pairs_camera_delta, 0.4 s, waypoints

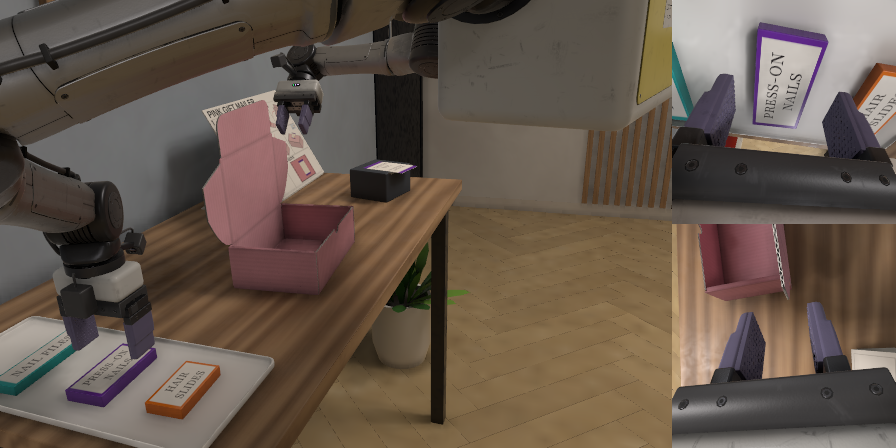R -94 -213 1212, -16 90 -41, -96 -4 28, 40. L -289 149 727, 6 94 34, 95 5 -32, 79. Base. Camera 1207, -5 -94 -34

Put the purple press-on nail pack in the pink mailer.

R: position x=+0 y=+0 z=+0 | L: position x=+3 y=+34 z=+18 rotation rx=+0.1 ry=-0.8 rz=+0.2 grip=-33
